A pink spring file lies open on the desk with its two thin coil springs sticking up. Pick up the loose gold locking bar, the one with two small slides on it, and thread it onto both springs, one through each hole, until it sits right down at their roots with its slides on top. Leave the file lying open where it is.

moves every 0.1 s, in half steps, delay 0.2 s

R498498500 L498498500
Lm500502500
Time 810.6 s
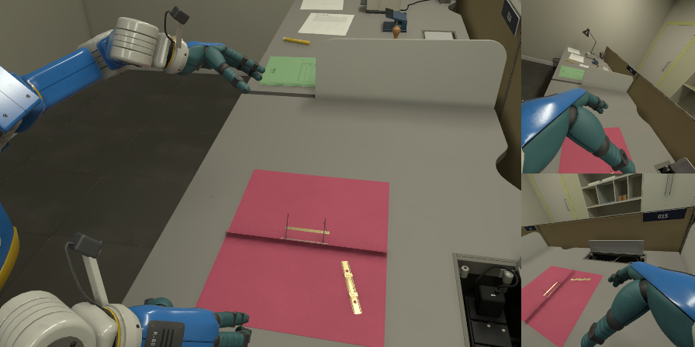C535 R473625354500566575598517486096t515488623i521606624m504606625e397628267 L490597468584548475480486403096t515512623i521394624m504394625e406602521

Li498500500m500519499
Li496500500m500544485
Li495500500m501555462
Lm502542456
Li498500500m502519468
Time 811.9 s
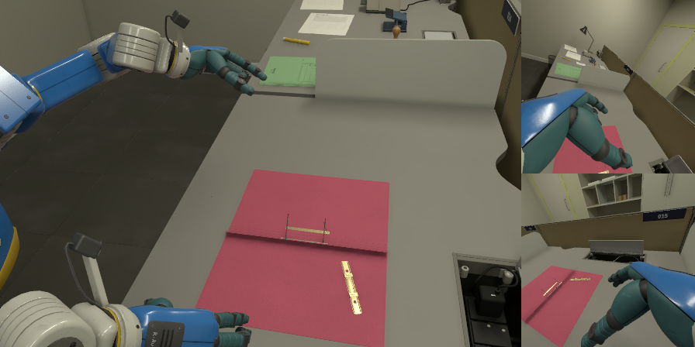C535 R473625354500566575597517485096t515488623i521606624m504606625e397628267 L491598467585545473477485404058t515503624i515404625m506456574e405604521

L567570427509538480500t500489485i501511487e516560483
L567574425522538487500t501489488i502510493
L562576428532536493500t501490495i501506499
L557574433539534499500t501491497i501507498m500500499
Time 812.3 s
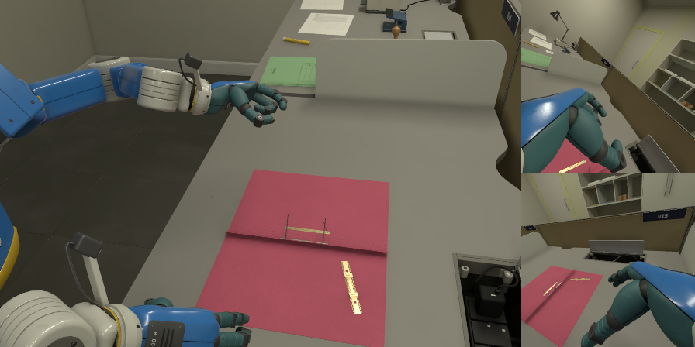C535 R473625354500566575597517485096t515488623i521606624m504606625e397628267 L505611452582532452452491413030t516485610i516423609m506456574e407616518

L554570439544532504500t500496499i500504500m500501500
L548566446546528507500m500500501e544498469
L543562451547526511500m500500501e547492466
L540560454548524514500t501498500e547488466
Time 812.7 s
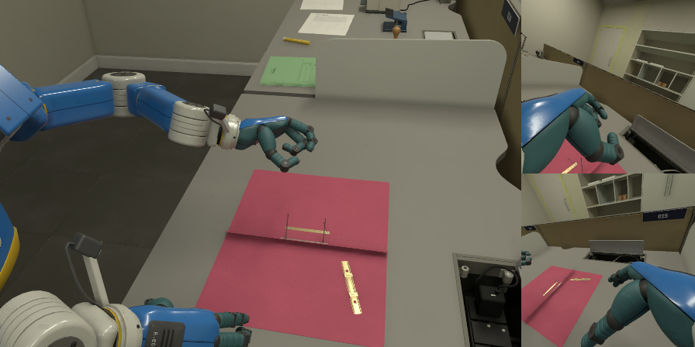C535 R473625354500566575597517485096t515488623i521606624m504606625e397628267 L516626439570547445434513426017t517476606i517431607m506457574e415622513

L537558457547522517500t501495498i501507497m500500498e550486461
L534558461547522519500t501488496i502513494m500500497e551482457
L532558462546522521500t500500501i500499500m500499500e553480451
L529556466544522523500t500503502m500500501
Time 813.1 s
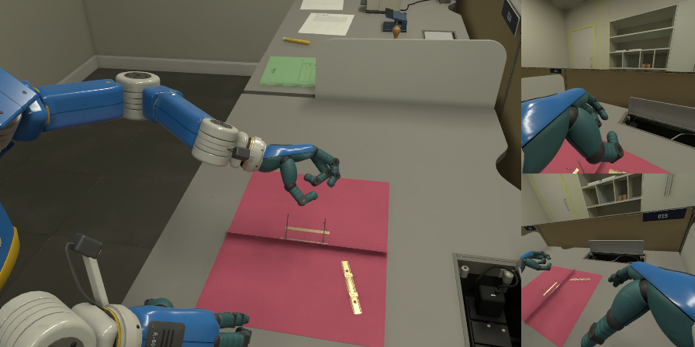C535 R473625354500566575597517485096t515488623i521606624m504606625e397628267 L523640430555570454421527445013t517473605i518435606m506457574e424620506

L528556468543522525500m500500502
L526556469541522528500
L526556469540522530500
L523556473538524532500
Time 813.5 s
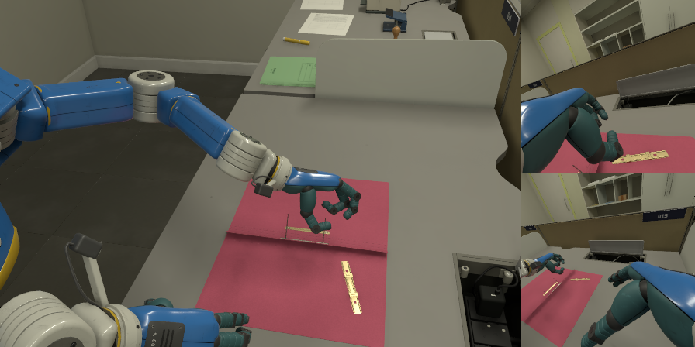C535 R473625354500566575597517485096t515488623i521606624m504606625e397628267 L529653424536589471410526467015t517474606i517432607m506456574e434617496

L522558475535526533500
L520558478529524532500
R498496501 L517556481524520528500
L511548486516514520500
